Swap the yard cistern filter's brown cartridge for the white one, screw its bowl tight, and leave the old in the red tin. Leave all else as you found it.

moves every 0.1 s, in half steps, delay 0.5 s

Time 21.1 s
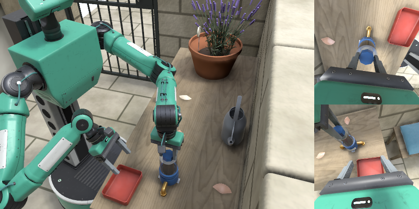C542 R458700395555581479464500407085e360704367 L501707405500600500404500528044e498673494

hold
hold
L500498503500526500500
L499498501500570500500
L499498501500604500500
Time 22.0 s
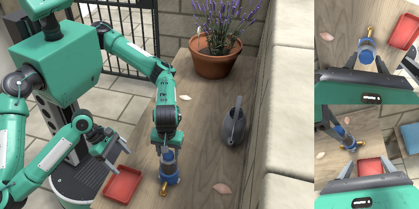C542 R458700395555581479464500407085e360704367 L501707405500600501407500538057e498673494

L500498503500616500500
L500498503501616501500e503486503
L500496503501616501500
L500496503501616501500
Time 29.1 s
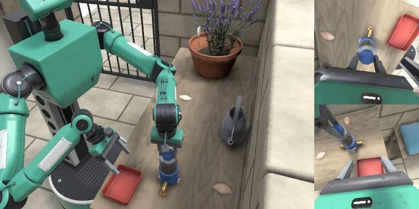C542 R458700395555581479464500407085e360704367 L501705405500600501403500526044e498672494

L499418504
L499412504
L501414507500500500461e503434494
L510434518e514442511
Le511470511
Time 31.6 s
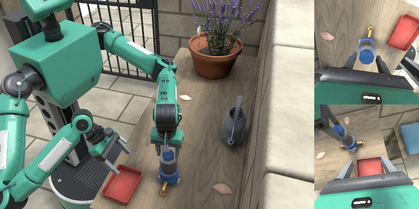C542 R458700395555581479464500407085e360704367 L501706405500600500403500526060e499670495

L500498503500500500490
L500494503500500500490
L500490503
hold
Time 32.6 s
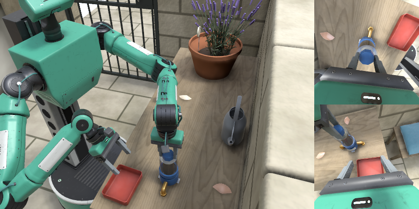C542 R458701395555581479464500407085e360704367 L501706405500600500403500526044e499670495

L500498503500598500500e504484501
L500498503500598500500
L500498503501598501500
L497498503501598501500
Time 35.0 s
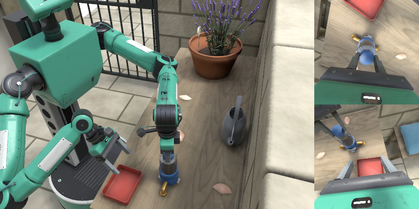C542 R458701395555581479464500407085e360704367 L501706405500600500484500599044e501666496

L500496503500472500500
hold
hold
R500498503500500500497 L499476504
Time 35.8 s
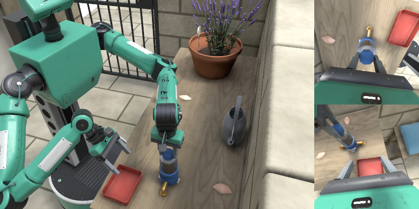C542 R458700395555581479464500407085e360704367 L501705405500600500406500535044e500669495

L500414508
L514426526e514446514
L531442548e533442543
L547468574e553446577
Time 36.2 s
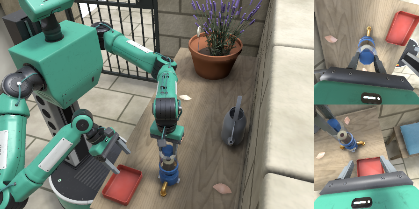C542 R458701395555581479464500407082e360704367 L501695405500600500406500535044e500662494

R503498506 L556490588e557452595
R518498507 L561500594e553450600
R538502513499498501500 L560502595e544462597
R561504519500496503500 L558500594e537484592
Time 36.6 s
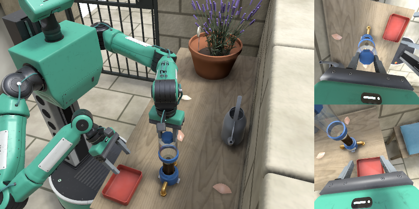C542 R458700394555581479464501407082e360704367 L503678407500600500407500536044e503651497

R579506526 L558502594e532502587
R587506529500496503500 L560500595
R592508531500496503500 L558500594
R590506529501496501500e576472512 L557500593
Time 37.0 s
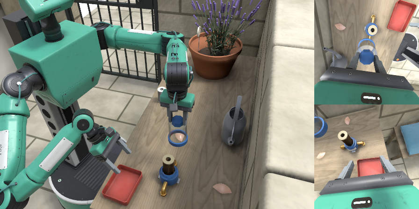C542 R461701395555581479464500407082e364705368 L514677425500600500406500535044e514641518

R586506528501496501500e568466509 L556500588
R570504521500496500500 L546500575
R554504518500496500500 L533500557
R527500510 L517498531
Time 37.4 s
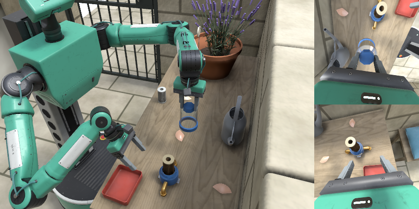C542 R478702400553582481467500406082e382706373 L527677444500600500406500535044e520643537

R508498503
hold
hold
hold
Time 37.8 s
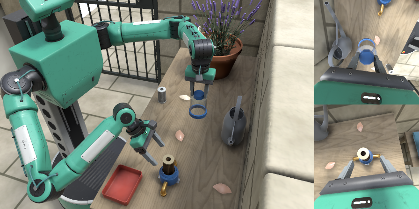C542 R495704405553583483469500405082e395701375 L537678461500600499407500535044e522644551

hold
L497498500
L496498499
hold
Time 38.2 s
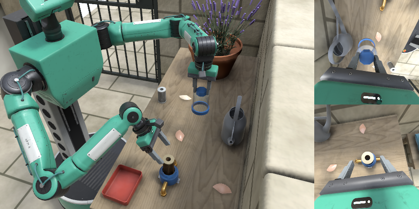C542 R497704406553583483470500405082e396701376 L539678464500600500407500536044e522644552

L497498500
hold
hold
R501516499500500500496
R504536496500500500490
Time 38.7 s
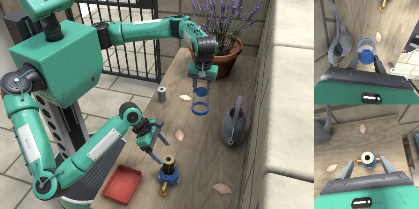C542 R497704406553583483470500405082e396701376 L539678464500600500406500535044e522644552

R510554493
R516560493500500500494
R518558493
R518548493500500500496
R517538492
R514530495
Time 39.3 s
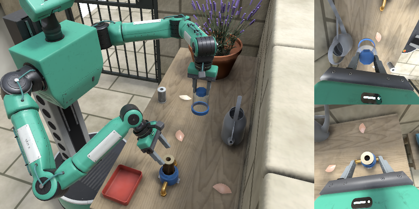C542 R498709405553583483470500405072e394704377 L539678464500600500406500535044e523644552

R509516497
hold
hold
R499496501500500500460
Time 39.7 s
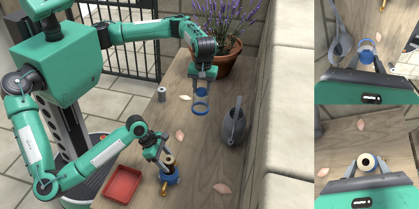C542 R502721404553583483470500405062e393707379 L539678464500600500406500535044e522644552

R499498501500500500460
R499498501500500500460
R497498500500500500490
R497496500500500500490
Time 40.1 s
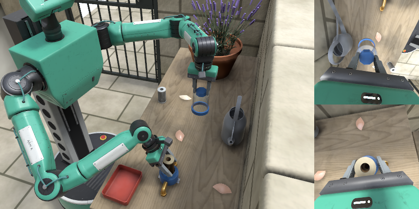C542 R504724403553583483470500405062e394708379 L539678464500600500407500535044e522644552

R497482500500500500490
R497466500
R497446500
R493434501
R476428498499502499500
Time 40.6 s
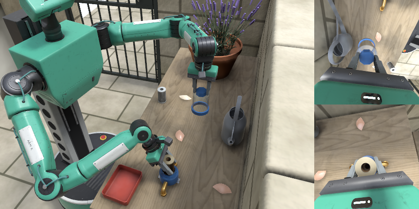C542 R504724403552583483470500405046e394708379 L539678464500600500406500535044e523644552

R451436495500504500500
R424466488500508500500
R403492483501510501500
R393506482501510501500
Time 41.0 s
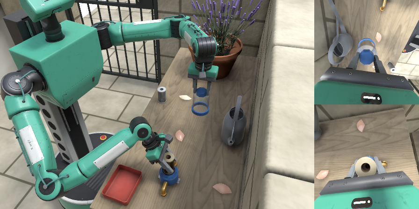C542 R504716403553583483470500405046e396705378 L539678463500600500406500535044e523644552

R390506482501510501500
R390510485499510501500e405512481
R393516485499510501500
R401534485501510501500
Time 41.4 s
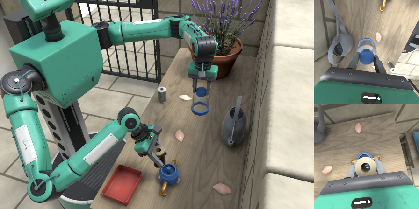C542 R490708401552583481465500406046e387703373 L539678464500600500407500535044e523644552

R418552485501512501500
R448560492499510501500
R476554498499508501500
R493532501
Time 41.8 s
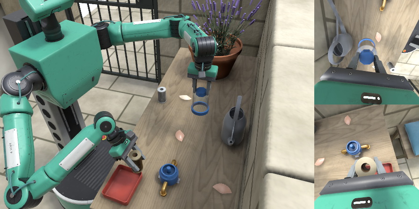C542 R468710397551583477459500409046e368704368 L539678463500600500406500535044e523644552

R497510500
hold
R499498501
R499502501
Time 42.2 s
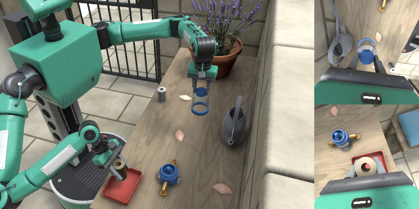C542 R456721395549583474453500412046e353707369 L538678463500600500406500535044e523644552

R499518501
R501536501
R501548501
R500550503
R499540501
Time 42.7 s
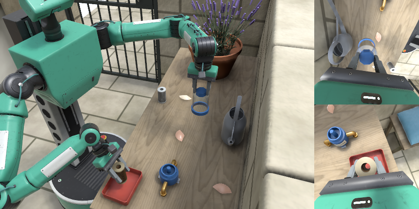C542 R456722395548584474452500412046e352707369 L538678463500600500407500535044e523644552

R499528501500500500523
R499514501
hold
R499500501
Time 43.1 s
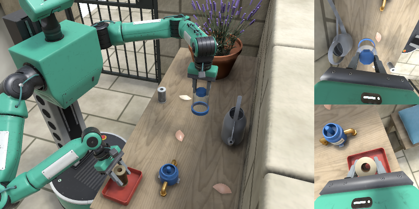C542 R456730395548584474452500412046e349710371 L539678463500600500407500535044e522644552

R499494501
R497476503500496500500
R494450506500490500504
R490422510501486501500
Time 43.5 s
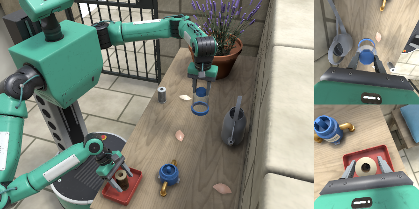C542 R456736395548584474452500412069e348711372 L539678463500600500406500535044e522644552

R491402517501482501503
R501408544501478504500
R512430572501474504500
R524462596500476503500
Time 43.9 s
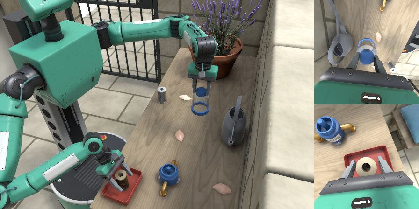C542 R456731396549584475455500411072e348709370 L539678463500600500406500535044e522644552

R531488606501478501500
R533500614501478501500
R531500612501478501500e594506525
R533500614500480500500e595490519
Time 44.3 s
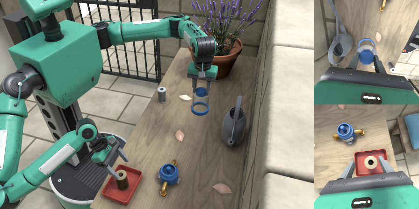C542 R456714404550585484469500405075e357705367 L538678463500600500406500535044e522644552

R533500611500480500503e593490527
R533500611503480500500e592482528
R531500612503478500500e589484536
R531500612501478499500
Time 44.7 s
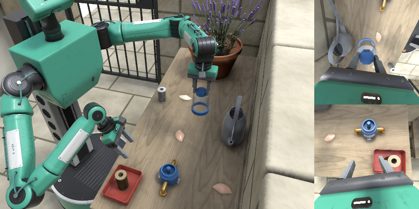C542 R463713426551586492484500401075e377708373 L539678463500600500407500535044e523644552

R531500612501478499500
R533500611501480499500
R531498612501480499500
R531500612500480497500
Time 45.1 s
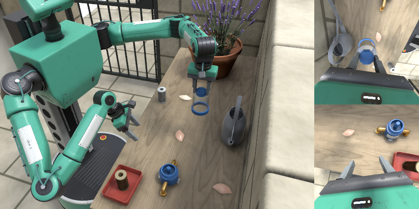C542 R470713449551586500499501400078e397705379 L539678464500600500406500535044e522644552

R531500609501480496500
R530502611501480496500
R530504611501482496503
R530506611501480496500
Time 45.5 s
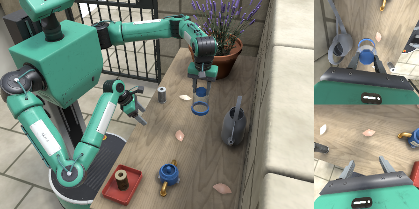C542 R477713473551585508514501401078e414706393 L539678464500600500406500535044e523644552

R531508609501480496500
R530512605501478496500
R528514604503478494500
R523514587503482494500
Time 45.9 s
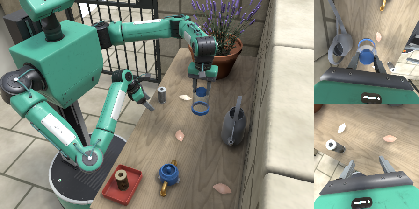C542 R484714496552584515528501404079e426705408 L539678464500600500407500535044e523644552

R518512564501486496500
R508506534
hold
hold
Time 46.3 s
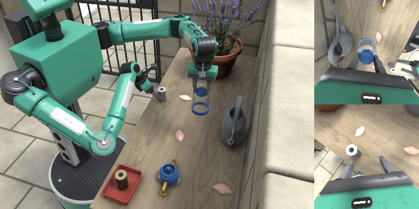C542 R490717519551583524542500409081e435704423 L539678464500600500406500535044e523644552

hold
hold
hold
hold
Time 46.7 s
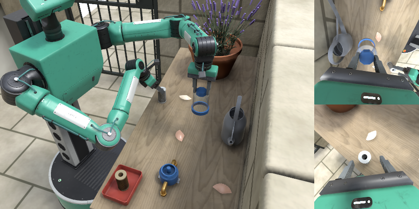C542 R493718528551582527547500412081e437703429 L539678464500600500406500535044e523644552

R497498497
hold
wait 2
R504522507500498500495
R511546514499498499488
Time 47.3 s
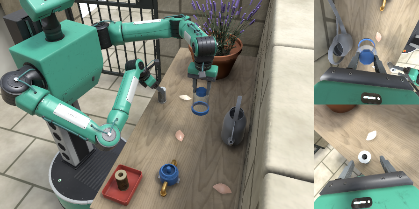C542 R493718527551582528547500412081e437704429 L539678464500600500406500535044e522644552

R518562519
R521560519501500499494
R522552517
R520540514
R513522507
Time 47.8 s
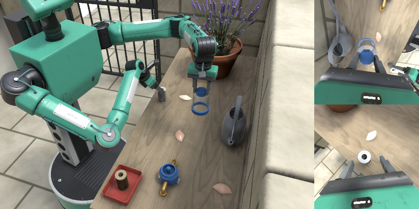C542 R494722528551582528548500412069e436705430 L539678464500600500406500535044e522644552

hold
hold
R496498499500500500460
R497498500500500500460
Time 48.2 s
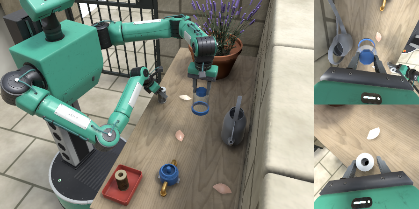C542 R499734532551581528548500412063e435709434 L539678464500600500406500535044e523644552

R497498500500500500460
R497498500500500500490
R499494499500500500490
R497474497500504500490
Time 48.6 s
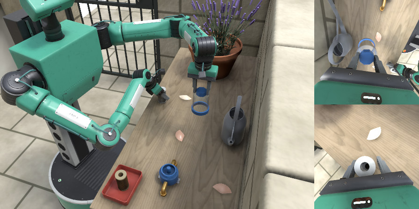C542 R500736533551581528548500412059e435709434 L539678464500600500406500535044e523644552

R497448494500508500500
R499418484499512501500e527456496
R500402472499518501500e536434485
R501406446499522501500
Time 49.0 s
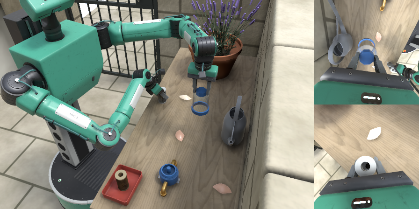C542 R500735533551581528548500412044e435709434 L539678464500600500407500535044e523644552

R500426419500522503500
R501454395500522503500
R501478384499520501500
R501494381499518501500
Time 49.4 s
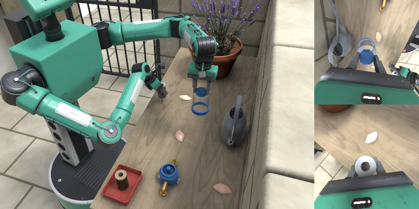C542 R500721529552582523540500408044e440701433 L539678464500600500406500535044e522644552

R503498383499518501500
R503498383499518501500
R500498383499518501500
R500498383500518500500
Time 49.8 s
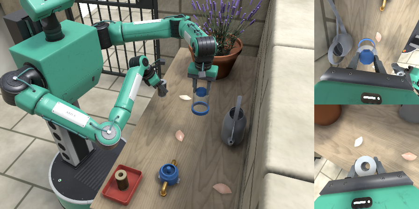C542 R501711510554583515526501403044e438696421 L539678464500600500407500535044e522644551

R501500381499518499500
R501500381499518499500
R501498381499518499500
R501498381500518500500
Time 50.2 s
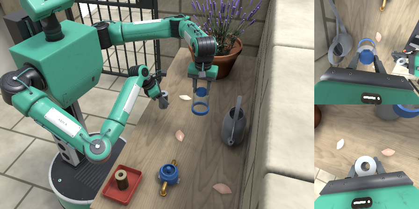C542 R502711485554584508513500401044e430696405 L539678464500600500406500535044e523644552

R500498383500518500500
R500498383500520497500
R500498383500518497500
R501498381499518499500
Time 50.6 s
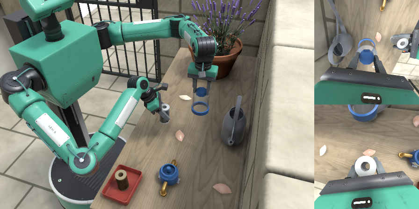C542 R502711460555583500500500400044e419696391 L539678464500600500406500535044e523644552

R503500383499518499500
R503502385499518496500
R500506391499516496500
R498508409500514497500
